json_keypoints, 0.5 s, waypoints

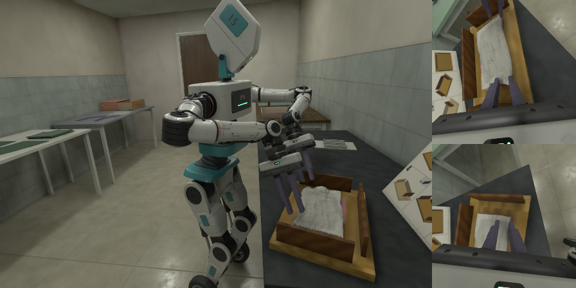R 481 -330 905, 42 -22 -88, -91 -5 -42, 26. L 471 -100 906, 40 -42 -81, -91 -4 -42, 25. Base. Camera 611 -963 1321, -52 80 -30, 85 53 -5
{"right": {"points": [430.7, -303.8, 1011.0, 501.4, -328.9, 914.6, 460.0, -331.0, 895.6]}, "left": {"points": [422.6, -49.4, 1003.9, 450.1, -101.0, 896.7, 490.9, -99.0, 915.7]}, "base": [0.0, 0.0, 0.000]}

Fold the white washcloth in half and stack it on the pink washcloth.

{"right": {"points": [426.5, -304.1, 1025.1, 497.0, -329.4, 928.6, 455.6, -331.4, 909.7]}, "left": {"points": [417.1, -51.3, 1018.4, 443.9, -102.6, 910.9, 484.8, -100.4, 929.5]}}
